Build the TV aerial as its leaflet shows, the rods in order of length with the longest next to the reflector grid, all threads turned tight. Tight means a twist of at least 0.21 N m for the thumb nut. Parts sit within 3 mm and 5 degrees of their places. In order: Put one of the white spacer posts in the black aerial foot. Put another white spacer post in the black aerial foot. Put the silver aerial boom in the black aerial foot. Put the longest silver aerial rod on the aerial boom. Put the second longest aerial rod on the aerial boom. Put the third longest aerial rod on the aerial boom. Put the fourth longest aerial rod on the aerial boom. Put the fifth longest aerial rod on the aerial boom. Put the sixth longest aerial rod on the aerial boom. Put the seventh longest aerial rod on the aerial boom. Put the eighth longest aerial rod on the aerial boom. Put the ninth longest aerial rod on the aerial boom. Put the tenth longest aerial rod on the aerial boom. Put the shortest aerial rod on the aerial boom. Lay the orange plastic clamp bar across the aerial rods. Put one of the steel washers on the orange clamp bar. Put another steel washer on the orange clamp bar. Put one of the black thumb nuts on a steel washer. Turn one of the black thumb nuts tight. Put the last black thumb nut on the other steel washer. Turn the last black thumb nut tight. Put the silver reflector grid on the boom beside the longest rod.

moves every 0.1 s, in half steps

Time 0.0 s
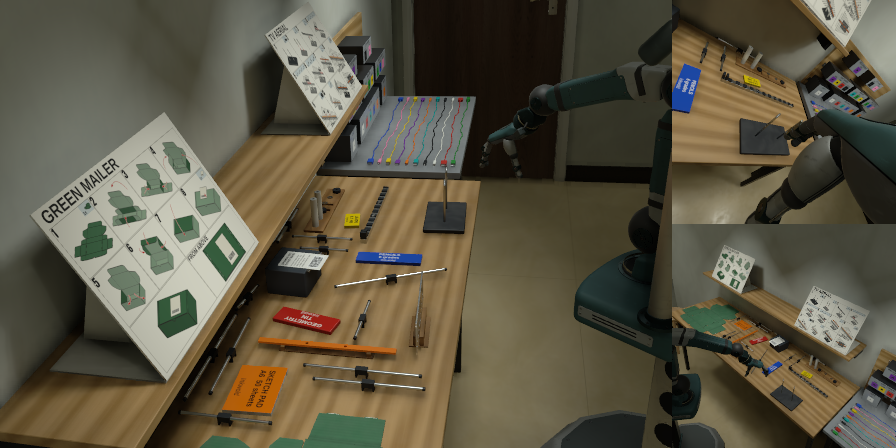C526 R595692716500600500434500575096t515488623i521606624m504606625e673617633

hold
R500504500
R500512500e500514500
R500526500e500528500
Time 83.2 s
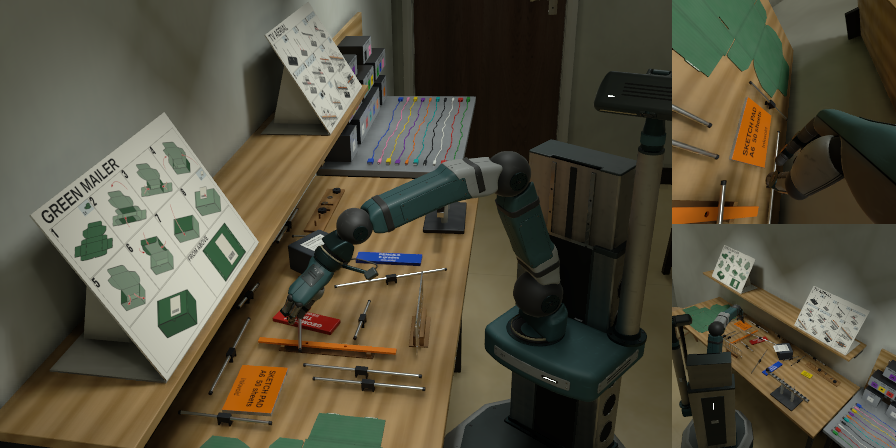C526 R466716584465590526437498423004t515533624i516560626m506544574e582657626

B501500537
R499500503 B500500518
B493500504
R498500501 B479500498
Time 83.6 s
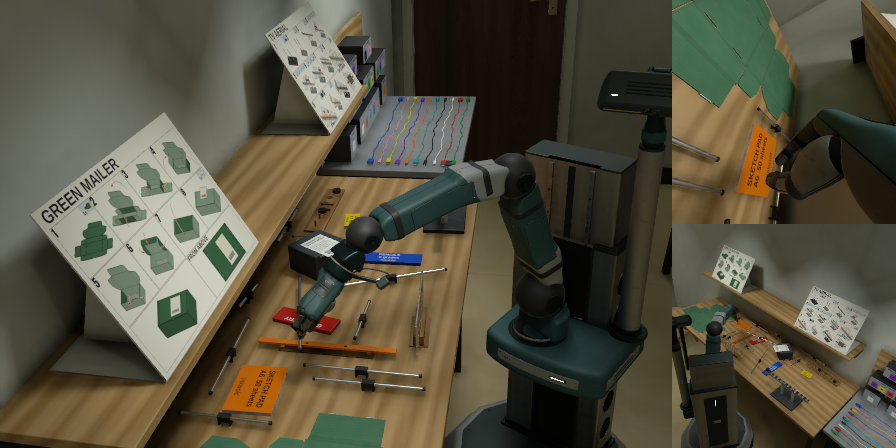C526 R471717574463590524443498418004t515533624i516560626m506544574e584657624

B463500495
B450501488
B444502488
B445502489
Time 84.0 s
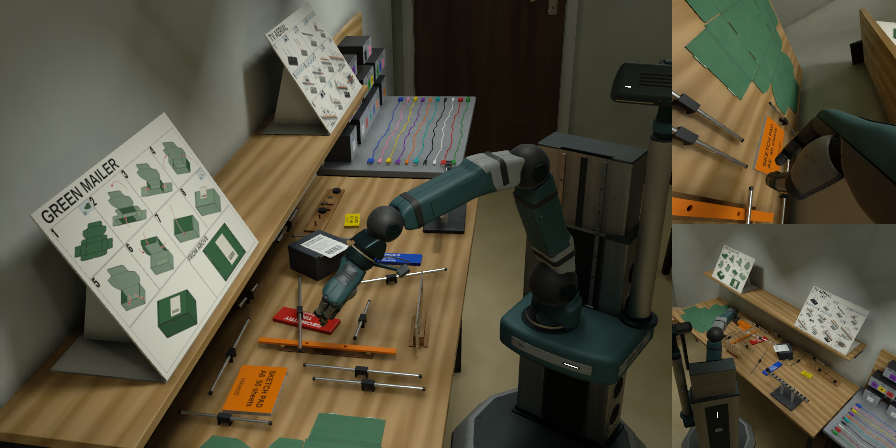C526 R483716588463590524443498418004t515533624i516560626m506544574e596658639

B453502492
B465502494
B481502495
B495502490
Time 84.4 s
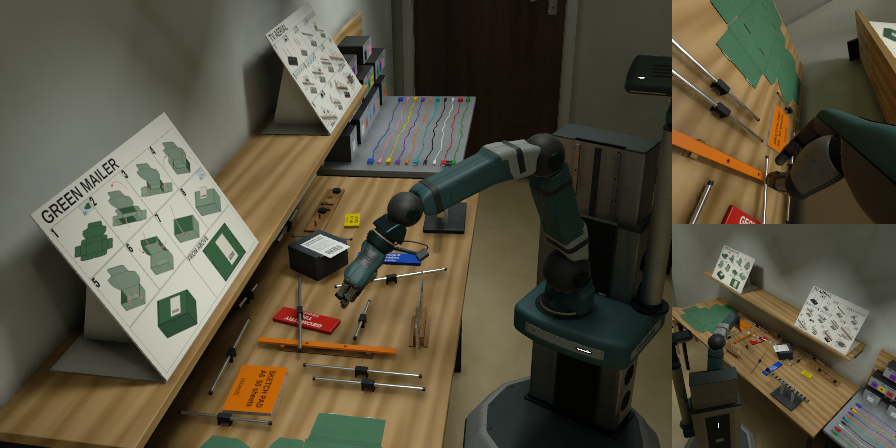C526 R492716601463590524442498419004t515533624i516560626m506544574e605657651

B501502478
R498502501 B501502462
R501498504 B500502447
R499500503 B500502438
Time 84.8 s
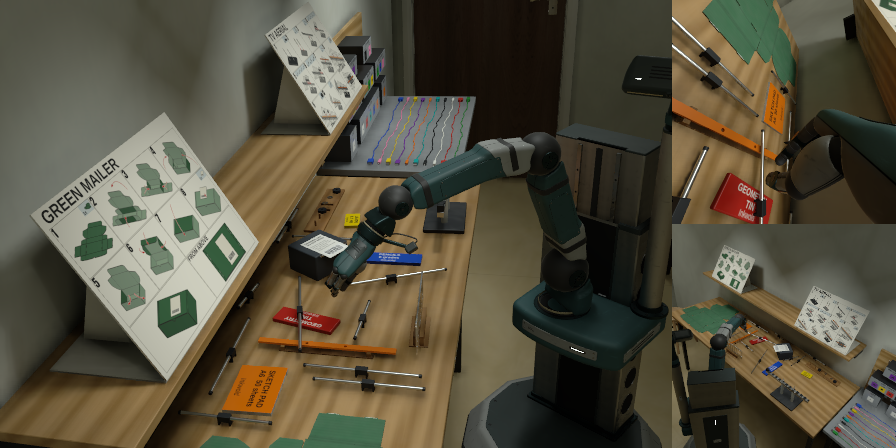C526 R486716616466590528434498425004t515533624i516560626m506544574e603657654

R498500501 B500502437
B499502444
B500502458
B500502477
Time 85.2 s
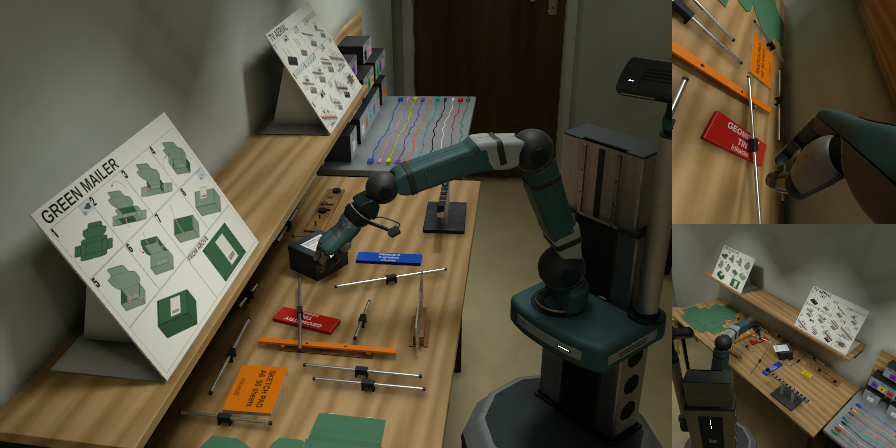C526 R479716642471590533423498437004t515533624i516560626m506544574e601657659

R501500497
hold
hold
hold
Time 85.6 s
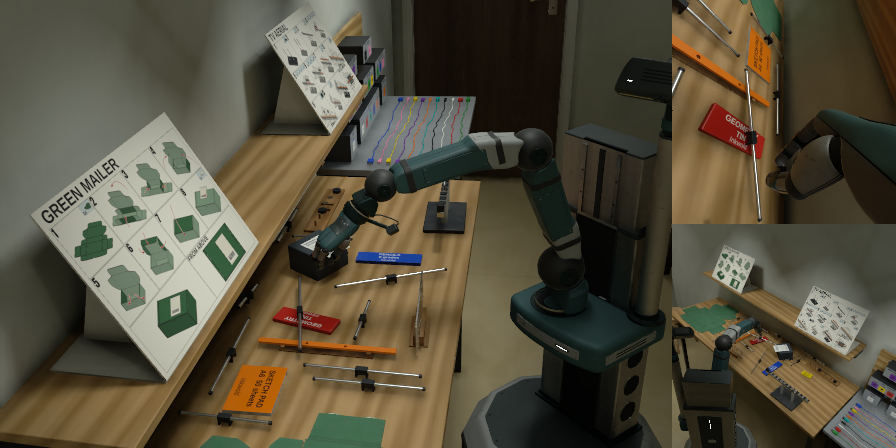C526 R478716643471590533422498438004t515533624i516560626m506544574e601657660

hold
R499504496512488497500 B500500500
R498508489524474493500
R496512483534460489500
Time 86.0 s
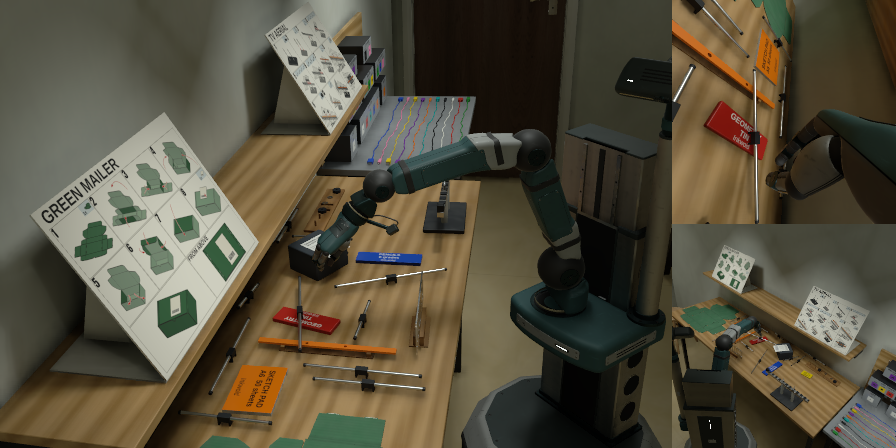C526 R478717642470588538428505431004t515533624i516560626m506544574e599658659

R497512481542450487500
R496516479543442486500
R496516479543440486500
R497516481542438487500
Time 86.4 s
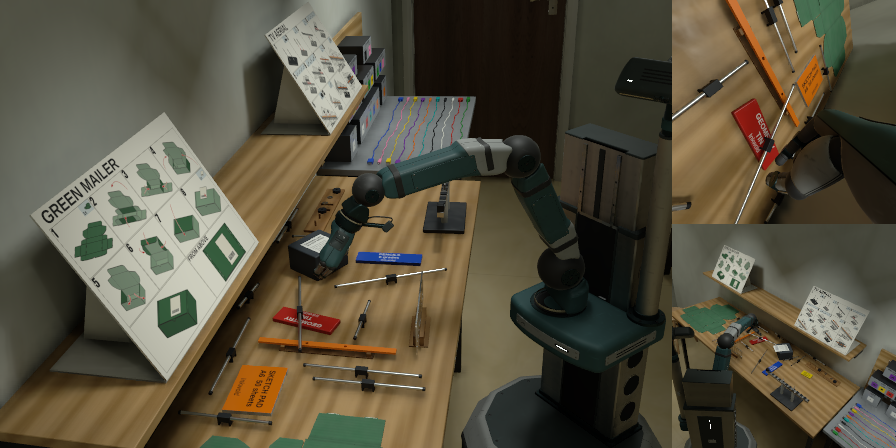C526 R477720639461578549460534415004t515533624i516560626m506544574e592661657

R496516483540436485500
R496516483538434484500
R495516482535434484500
R494514484532434483500
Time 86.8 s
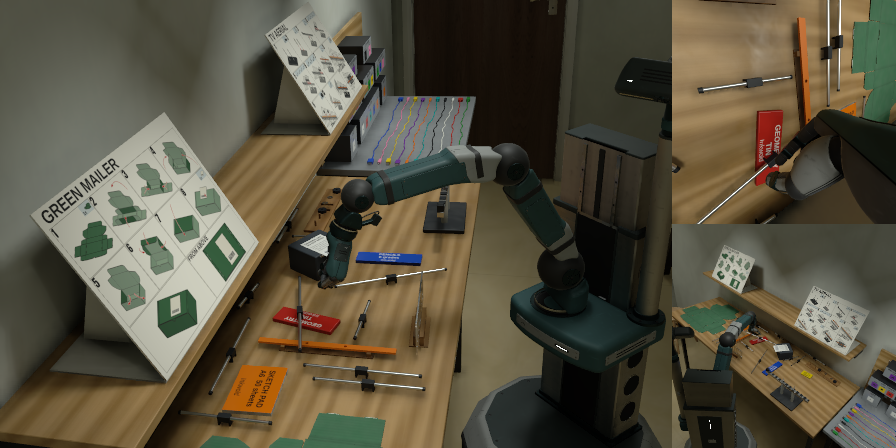C526 R476722635445569548505559420004t515533624i516560626m506544574e586664654

R493516486531432482500
R493516486529430483500
R491516487527430482500
R489516488524430482500
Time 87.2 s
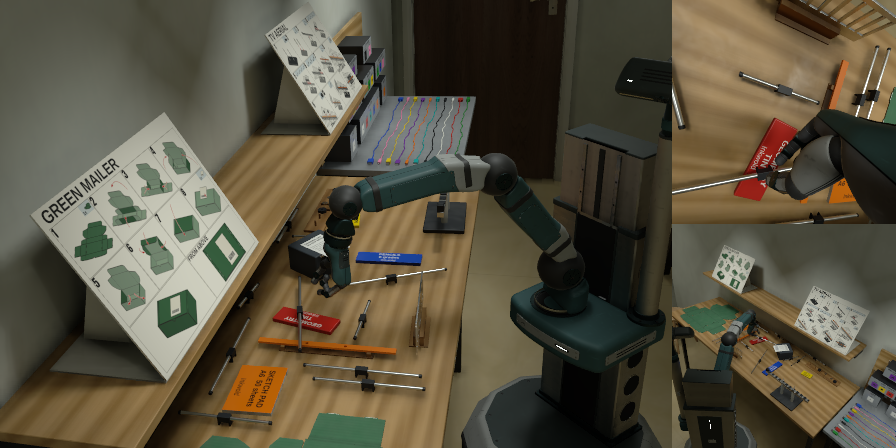C526 R474726631434568532547570447004t515533624i516560626m506544574e578669651

R488520489520432479500
R487520487517432479500
R483522489514436481500
R479524490511444483500
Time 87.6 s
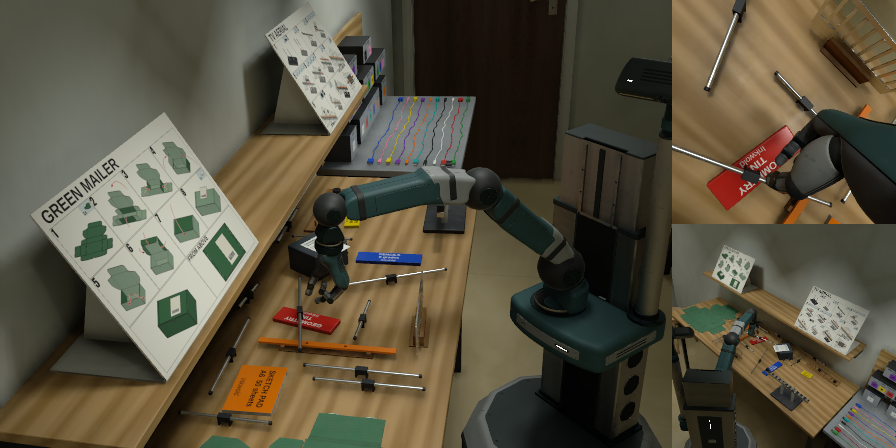C526 R471730628434575509574566485004t515533624i516560626m506544574e569676648

R478528493507452486500
R477530494503470491500
R478530496502486496500
R484518498
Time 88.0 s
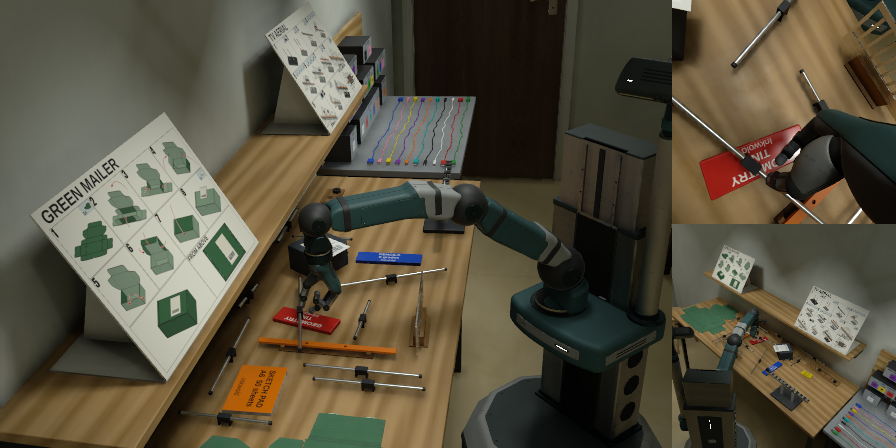C526 R467736626440580496580560505004t515533624i516560626m506544574e561685646

hold
R500500500
R500500500500500500500
hold
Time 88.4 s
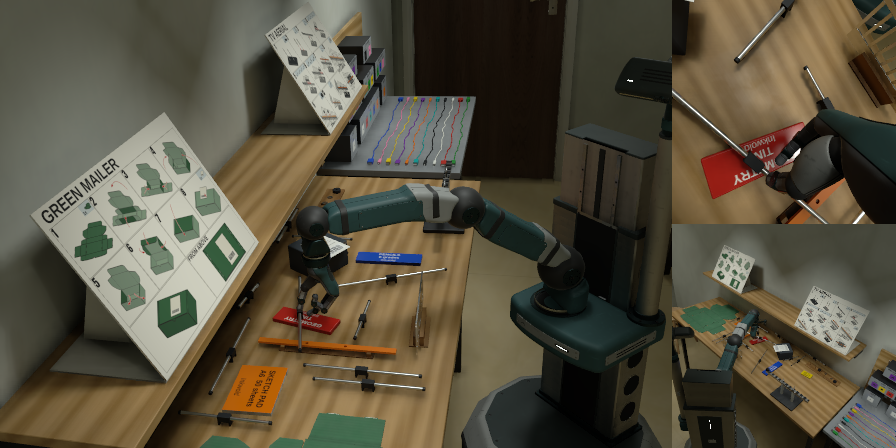C526 R466737626440580496580560506004t515533624i516560626m506544574e560686646

hold
R494508499
R487518499
R483522499
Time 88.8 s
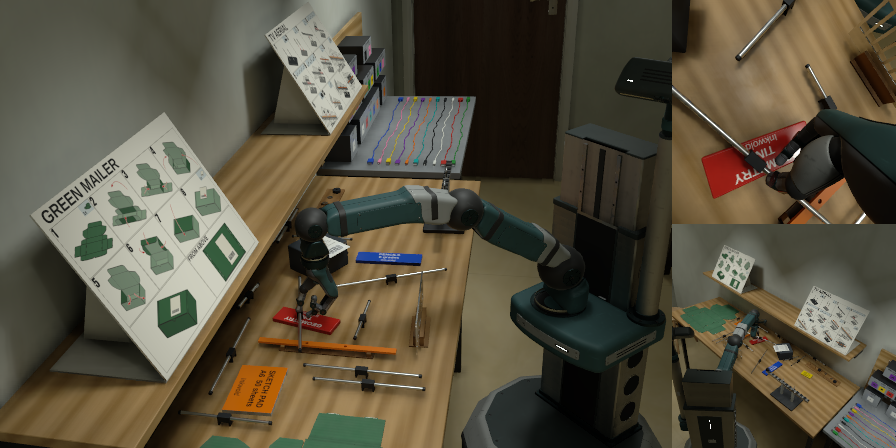C526 R465739626440580496580560506004t515533624i516560626m506544574e559687646

R484520498
R492510498
R497504499
Ri500501500
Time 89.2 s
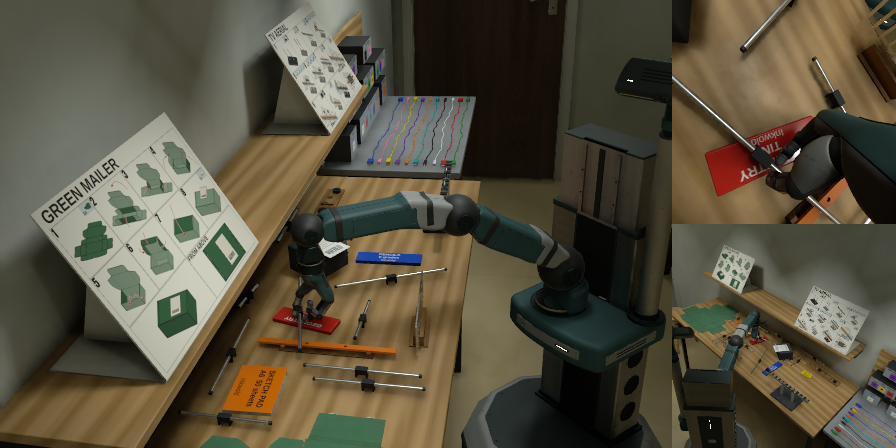C526 R463741626440580496580560506004t515533624i516560626m506544574e557690645

hold
Rt500505500i500495500
hold
Rt500505500i501494500
Rt500501500i501496500
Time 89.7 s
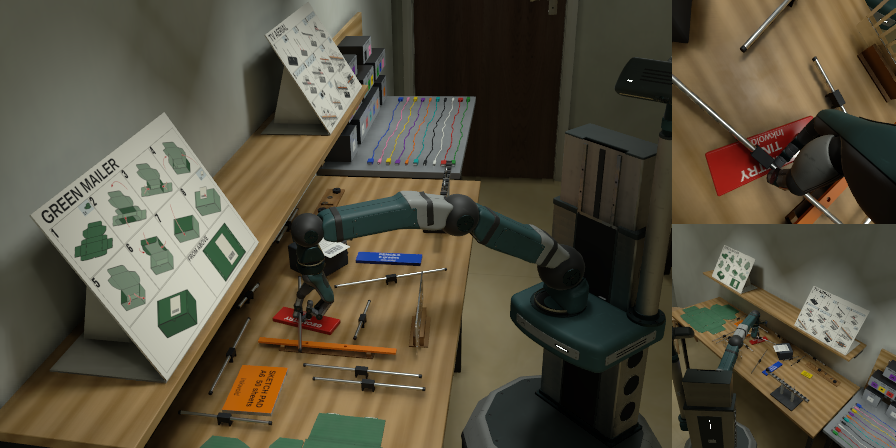C526 R463741626440580496580560506000t515536625i516556626m506544574e557690645

Rt500504499i501495498m500500499
Rt501508497i501491496m500500497
R502496499500502500500
R509478496499508503500t501510497m500500497
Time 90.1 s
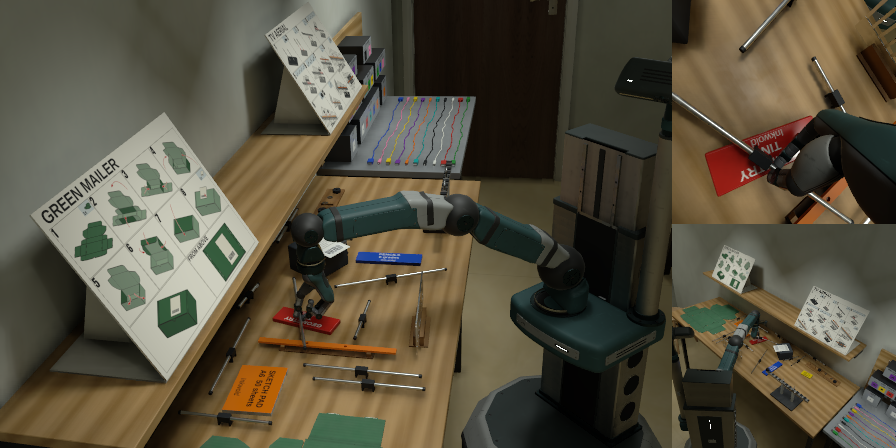C526 R463741626440580496580560505000t515536624i516554625m506544571e557690645

R519458492499518503500i501492498m500500497
R534456489498530504500m500500497
R540470488498538504500
R532484493498528504500t501508498m500500497
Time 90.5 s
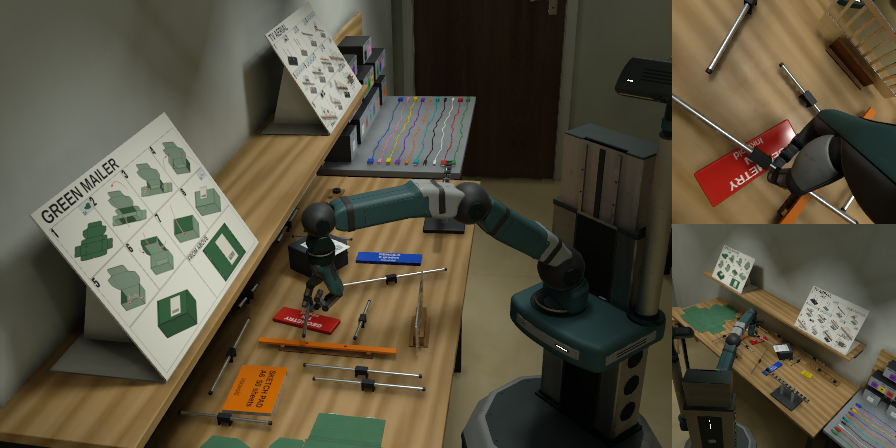C526 R470733624438578508577563487000t515537624i516555626m506544568e563683645

hold
R502500499
Rt501509497m500500497
hold
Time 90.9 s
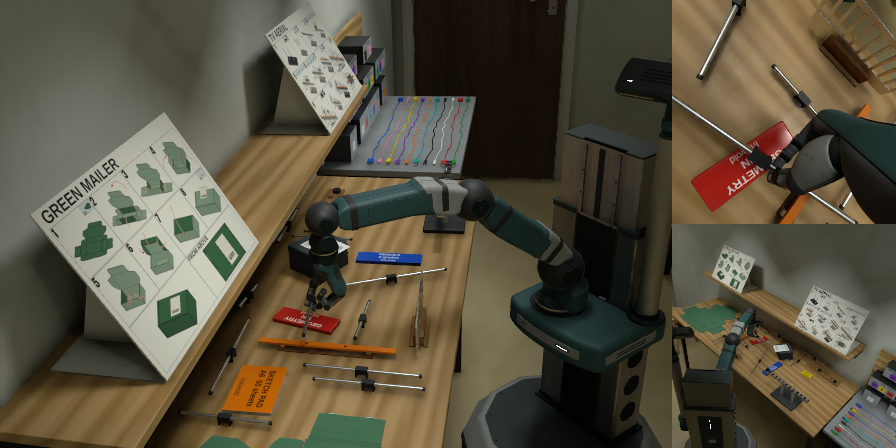C526 R470733624438578510576563485000t515537625i516555626m506544565e565681645

hold
R520492508500512500500m500501498
R543484517500528500500
R559476530498548501500
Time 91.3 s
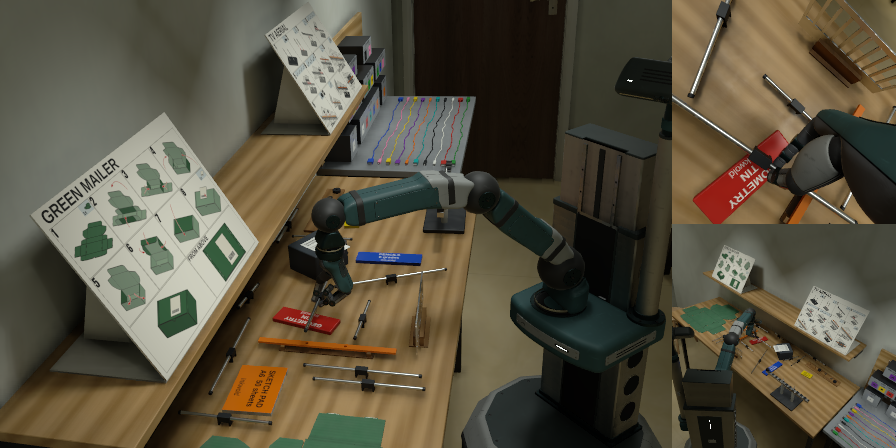C526 R476731626439578517574563475000t515537624i516555626m506545563e569677646

R560478539497562499500
R559478545497572499500
R556476547497574499500
R553476551496576498500
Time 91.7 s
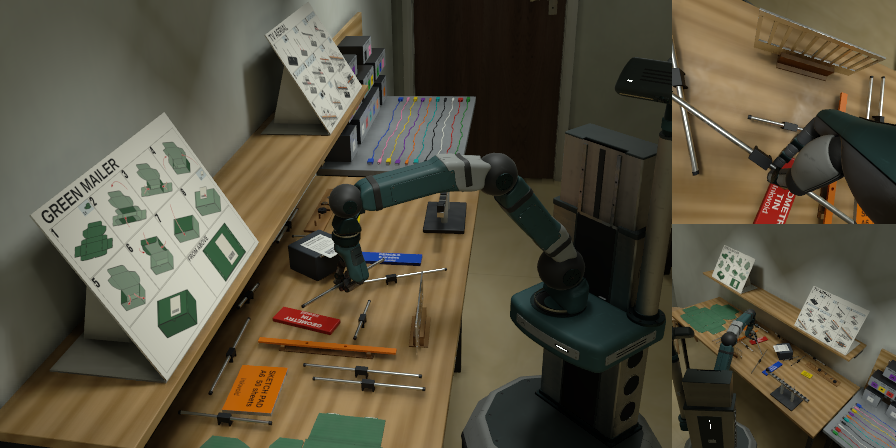C526 R488726637454578542552562441000t515537624i516555626m506545563e579668651

R551474555496576498500
R548474554496576498500
R547474555498574497500
R545474557498574497500
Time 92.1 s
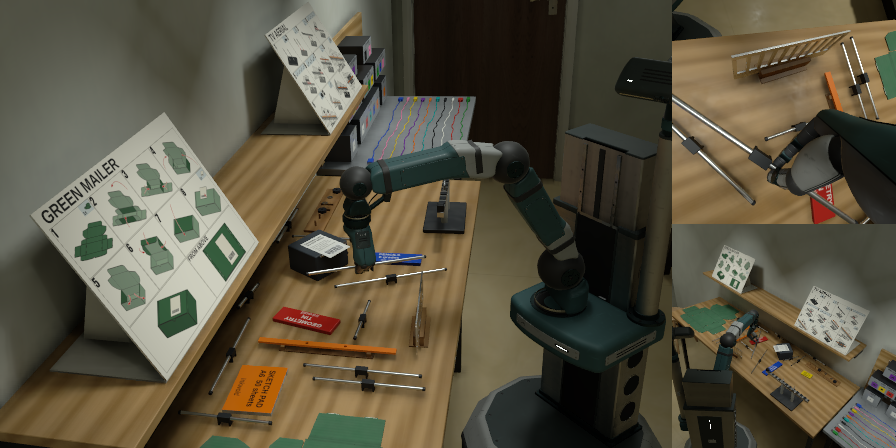C526 R499721649483580558515560422000t515537624i516555626m506545563e587663656

R543474558496576498500
R542474559497576499500
R540476560497576499500
R540476560497576499500
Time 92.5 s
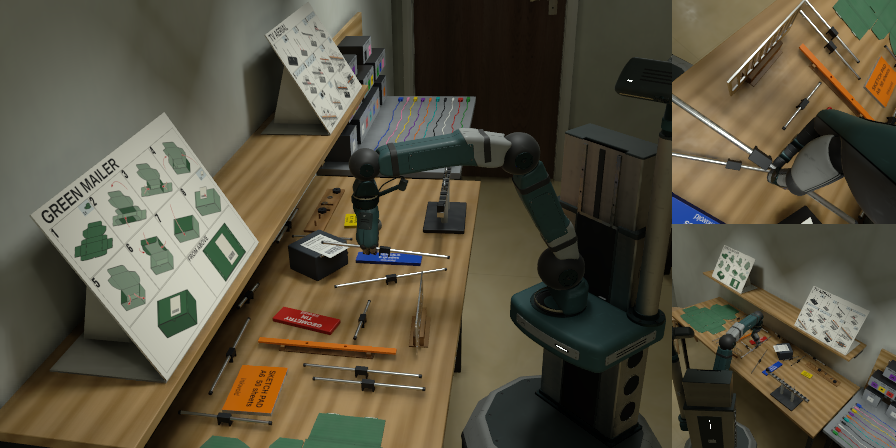C526 R509716661515581557472559424000t515537624i516555626m506545563e594660661

R540476560498576497500
R539476558498574497500
R539478558497574499500
R540478560497576499500
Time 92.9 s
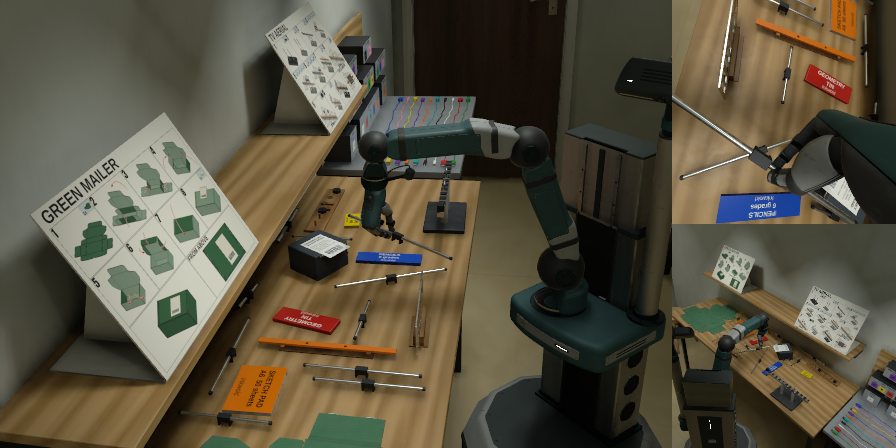C526 R519711672543581539437558448000t515537624i516555626m506545563e600658664

R540478560499576498500
R540480560499574498500
R540480560499574498500
R542480559499576498500
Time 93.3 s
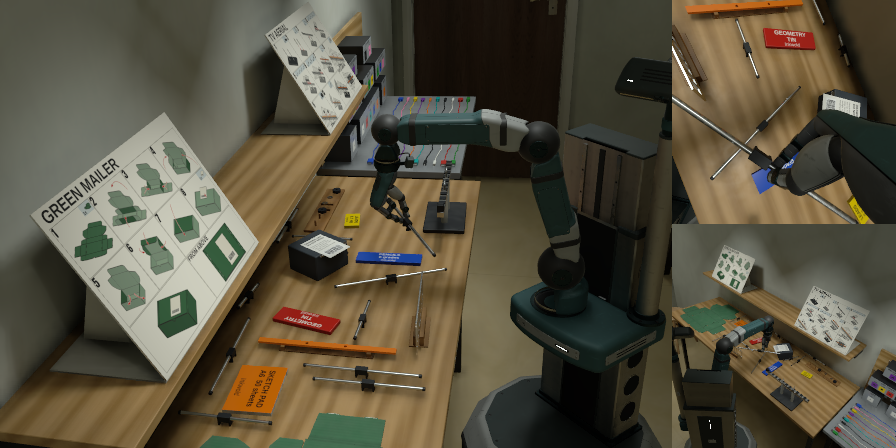C526 R528707684557581510420558487000t515537624i516555626m506545563e606656667

R542482559499576498500
R543484558500574500500
R543486558499574498500
R543486558499574498500
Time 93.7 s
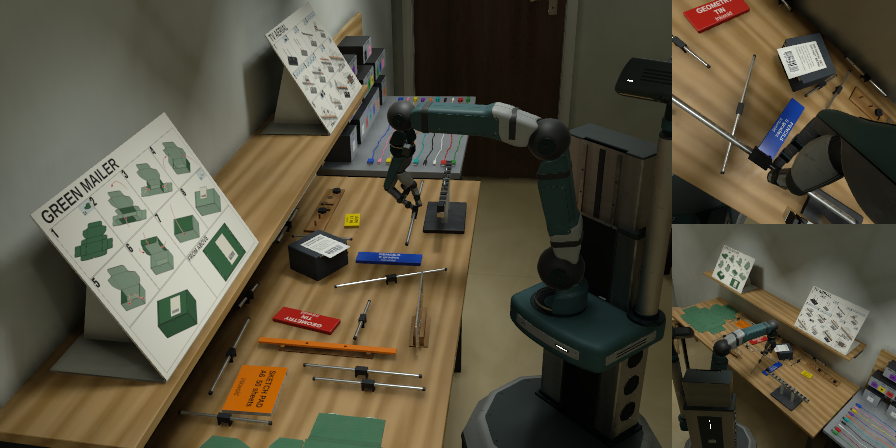C526 R536704694555581478425559530000t515537624i516555626m506545563e613655668

R545486557499574498500
R546488554500574500500
R547492553500574500500
R547494553499574498500
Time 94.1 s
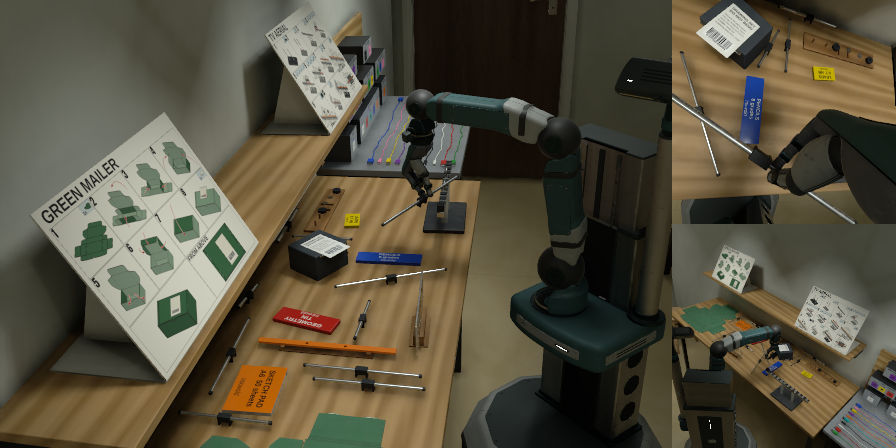C526 R545702704536580453451560563000t515537624i516555626m506545563e618654667

R549498552499574498500
R551502550499574498500
R553506547499574498500t502509497
R551512543499572498500
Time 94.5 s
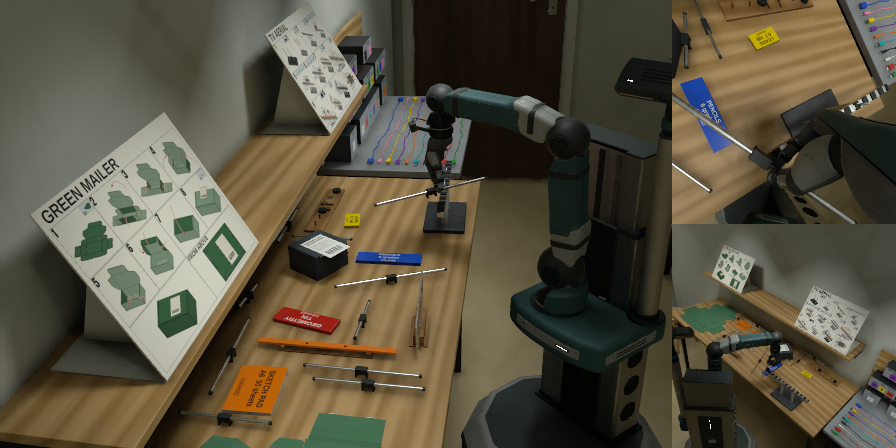C526 R555702714508579440491561579000t515537624i516555626m506545563e623654665

R546518537499566498500
R542524530499558498500
R534530523499546498500
R521536513499528498500
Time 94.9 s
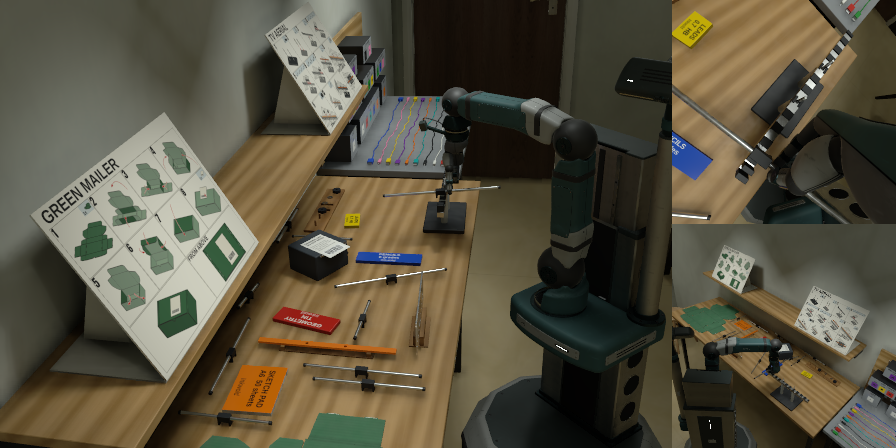C526 R562708720486579441522561576000t516537624i516555626m506545563e626654662

R508536504
R500524500500502500500
hold
hold
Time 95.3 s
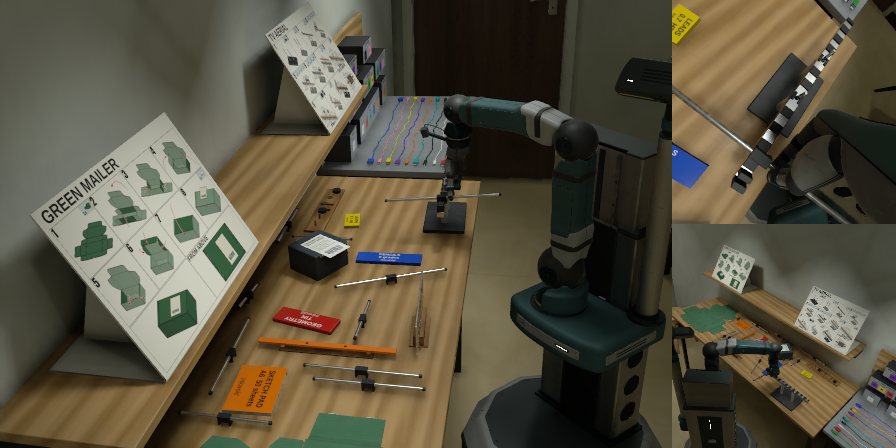C526 R562712720484579441524561575000t516537624i516555626m506545563e626654661

hold
R497502499504496502500
R497504499506492506500
R497506499505492504500
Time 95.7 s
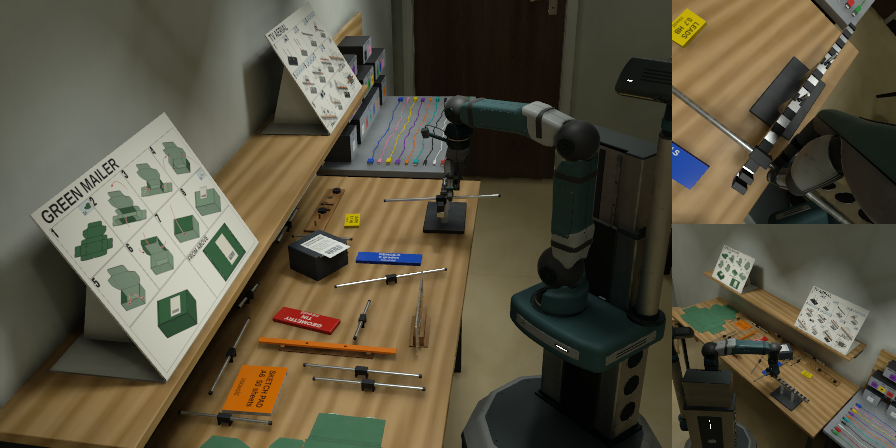C526 R562712720484580442520560578000t516537624i516555626m506545563e627654660

R499506498
R498508501
R500508500
R503508501
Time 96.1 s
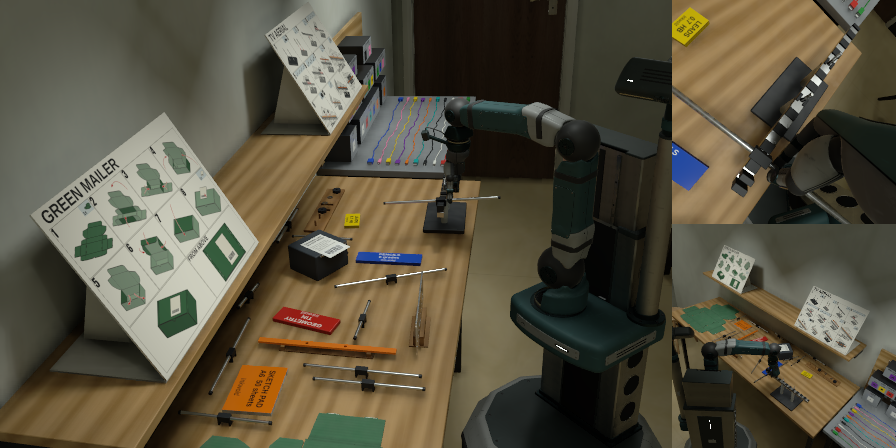C526 R562714720485580442519560578000t516537624i516555626m506545563e627654660

R503506501500502500500
R502504499
R499504498500500500500
hold
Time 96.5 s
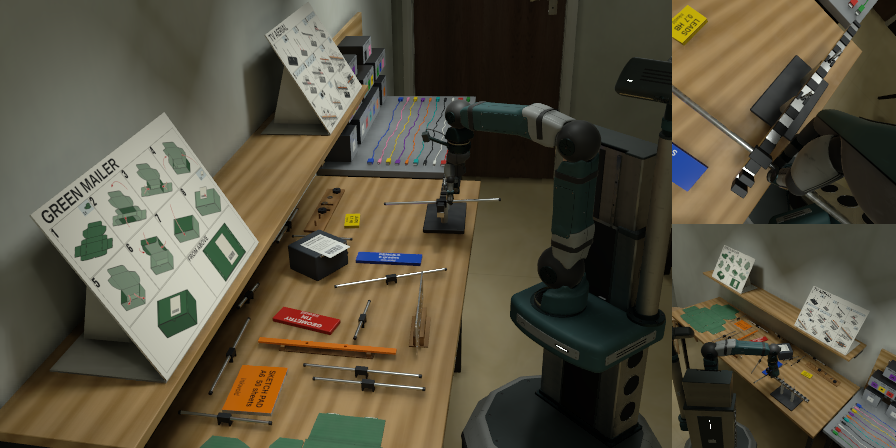C526 R562715720485580442519560578000t516537624i516555626m506545563e628654660

R499502498500498500500
R499502498
R500502500
hold
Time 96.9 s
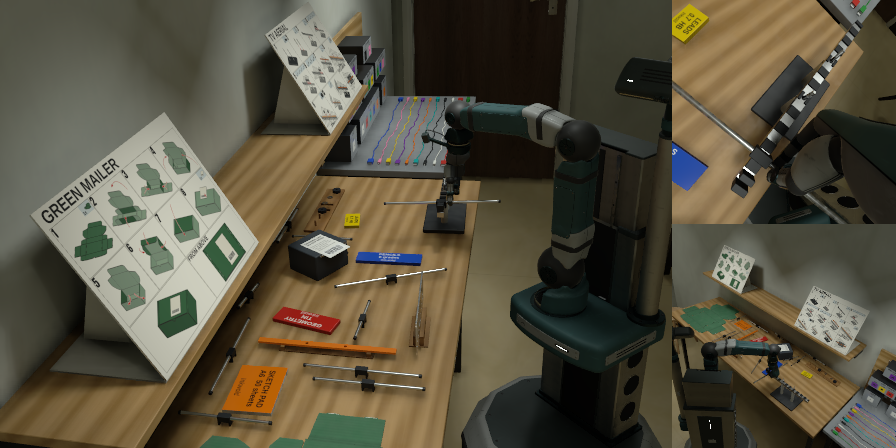C526 R562715720485580442518560578000t516537624i516555626m506545563e627654660

hold
hold
Rt500504499i500496499
Rt501500500i500499500
Rt500498500i500502500
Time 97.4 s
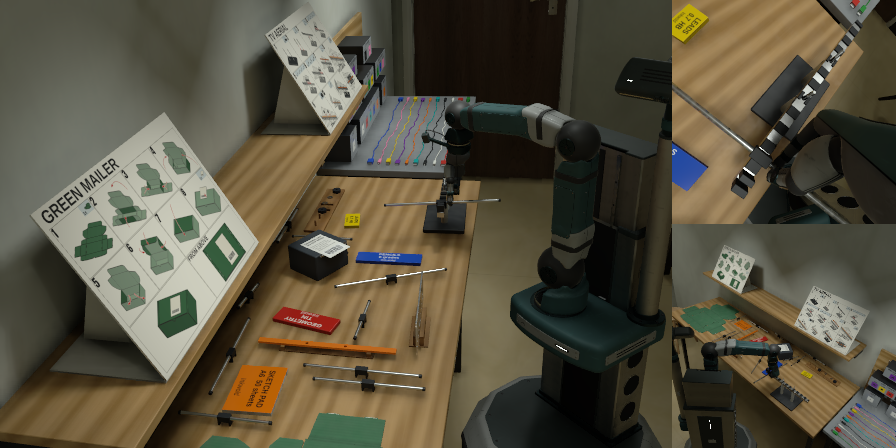C526 R562715720485580442518560578000t516536624i516556626m506545563e627654660

Rt500496500i500504500
Rt500496500
Ri499503500
Rt500500499i499503500m500500501
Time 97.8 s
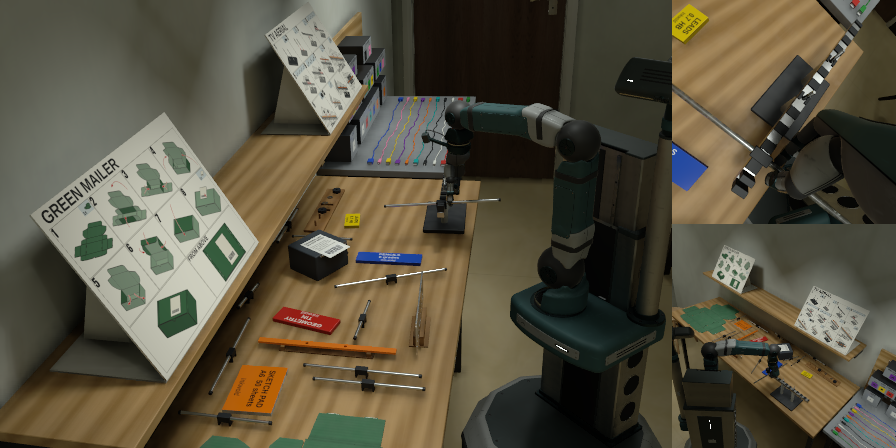C526 R562715720485580442518560578005t516532625i516559626m506545563e627654660

Rt500501500m500498503
Ri500501499m500498504
Rm500500503
R502488506500502500500t499500500m500500507
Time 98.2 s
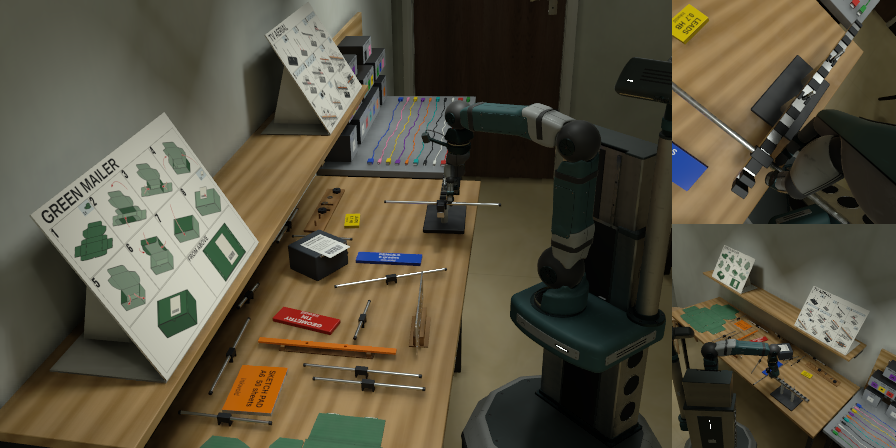C526 R562715720485580442518560578004t516533624i516560625m506543566e628654660

R503464519500506500500
R480450521506502506500m500500505
R436454509518490517500
R395470494527478525500m500500502
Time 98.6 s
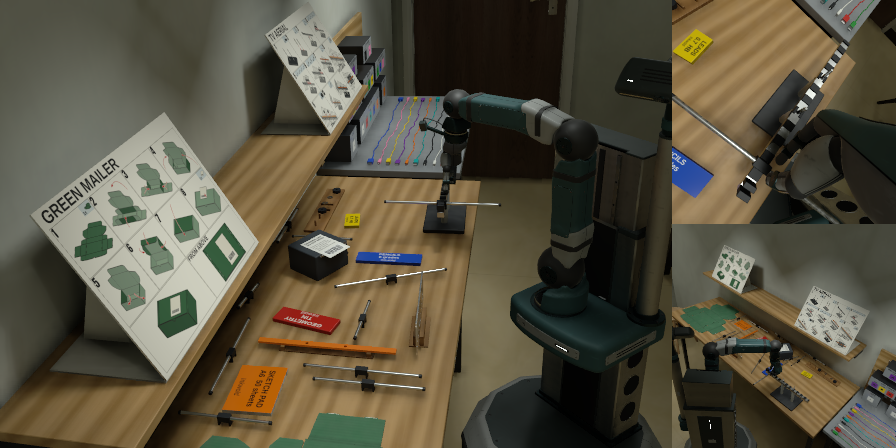C526 R557707723481582447515556581004t515533624i516561625m506544573e626654661

R374486484529476533500
R364502480530478538500
R362514477529480540500
R365524477527482544500
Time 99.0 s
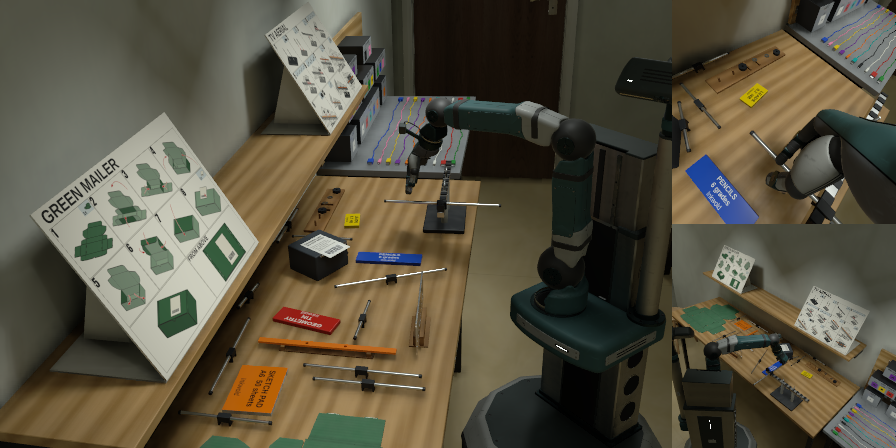C526 R530707721469586460489539592004t515533624i516561625m506543574e625654663

R369536480526486545500
R372548482522490548500
R375560485518492548500
R384568489515494548500
